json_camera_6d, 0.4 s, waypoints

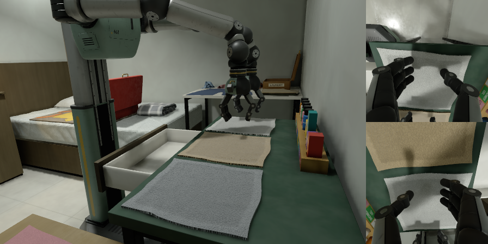R 206 -21 873, 5 97 25, -90 -6 43, 56, tips 0 -38 145, 23 36 147, 0 36 146, -23 36 146. L 291 -60 1030, 4 97 26, 90 8 -44, 55, tips 0 37 145, 23 -36 146, 0 -36 146, -23 -35 146. Base. Camera 1121, -5 -97 -25
{"right": {"position": [0.206, -0.021, 0.873], "rotation": [-0.435, 0.248, -0.865, -0.899, -0.063, 0.434], "gripper": 0.056, "thumb": [0.000, -0.038, 0.145], "index": [0.023, 0.036, 0.147], "middle": [0.000, 0.036, 0.146], "ring": [-0.023, 0.036, 0.146]}, "left": {"position": [0.291, -0.060, 1.030], "rotation": [0.440, -0.248, 0.863, 0.897, 0.078, -0.435], "gripper": 0.055, "thumb": [0.000, 0.037, 0.145], "index": [0.023, -0.036, 0.146], "middle": [0.000, -0.036, 0.146], "ring": [-0.023, -0.035, 0.146]}, "base": [0.000, 0.000, 0.000]}

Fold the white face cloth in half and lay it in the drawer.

{"right": {"position": [0.204, 0.017, 0.888], "rotation": [-0.436, 0.247, -0.865, -0.898, -0.063, 0.435], "gripper": 0.056, "thumb": [0.000, -0.038, 0.145], "index": [0.023, 0.036, 0.147], "middle": [0.000, 0.036, 0.146], "ring": [-0.023, 0.035, 0.146]}, "left": {"position": [0.284, -0.026, 1.036], "rotation": [0.448, -0.242, 0.860, 0.893, 0.075, -0.444], "gripper": 0.055, "thumb": [0.000, 0.037, 0.145], "index": [0.023, -0.036, 0.146], "middle": [0.000, -0.036, 0.147], "ring": [-0.023, -0.035, 0.146]}, "base": [0.000, 0.000, 0.000]}
